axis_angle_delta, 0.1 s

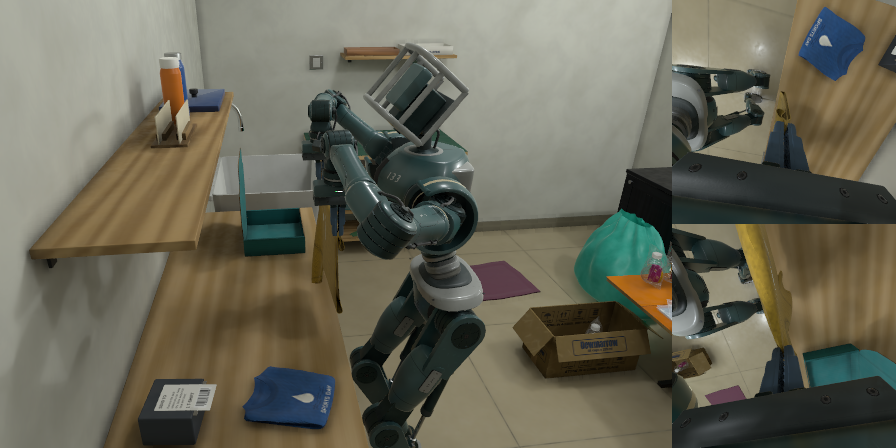R 282 -169 343, 0 1 -100, 100 -1 0, 3. L 282 174 344, 0 0 -100, 100 -1 0, 3. Base. Camera 438 1266 866, -13 -90 -42, -99 14 0

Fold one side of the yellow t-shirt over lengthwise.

right position: 0.6 0.0 -0.9; rotation: -0.51 0.80 -0.32 0.1; gripper: 0.2
left position: 0.6 0.0 -0.9; rotation: 0.51 0.61 -0.61 0.1; gripper: 0.1
base: 0.0 0.0 0.0
